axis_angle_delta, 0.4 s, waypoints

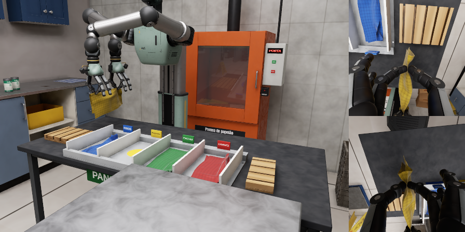R 454 36 227, -1 0 -100, -19 98 0, 0, tips 0 -10 144, 23 77 145, 0 8 144, -23 78 145. L 629 72 227, 0 0 -100, 18 -98 0, 0, tips 0 11 143, 23 -77 145, 0 -6 144, -23 -78 145. Base. Camera 1484 1253 460, -77 -59 -25, -61 79 1

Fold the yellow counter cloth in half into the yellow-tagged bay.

right position: 1.1 0.4 0.1; rotation: -0.35 -0.57 0.74 0.7; thumb: 0.0 1.3 -0.5; index: 0.0 0.0 0.0; middle: 0.0 -1.8 -0.9; ring: 0.0 0.0 0.0
left position: 1.0 0.5 0.0; rotation: -0.17 -0.19 0.97 0.8; gripper: 0.0; thumb: 0.0 -1.2 -0.6; index: 0.0 0.0 0.0; middle: 0.0 1.8 -1.0; ring: 0.0 0.0 0.0
base: 0.0 0.0 0.0
